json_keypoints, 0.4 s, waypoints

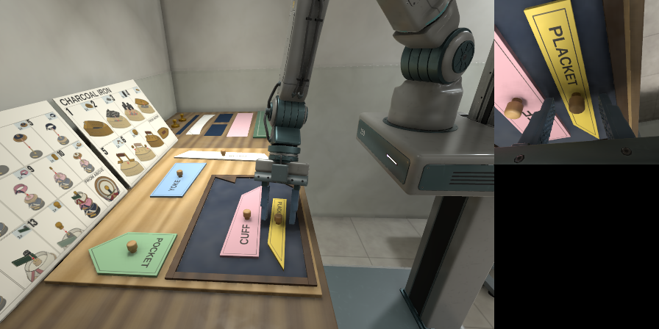R 426 225 34, 8 40 -91, -98 19 0, 50. Base. Camera 444 680 369, 9 -90 -42, -100 -9 -3
{"arm": {"points": [416.2, 176.3, 142.9, 459.6, 218.0, 33.4, 391.4, 231.5, 33.6]}, "base": [0.0, 0.0, 0.000]}

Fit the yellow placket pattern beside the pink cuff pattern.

{"arm": {"points": [416.1, 175.6, 143.3, 441.9, 220.9, 34.0, 409.3, 227.8, 34.2]}, "base": [-0.1, 0.0, 0.000]}
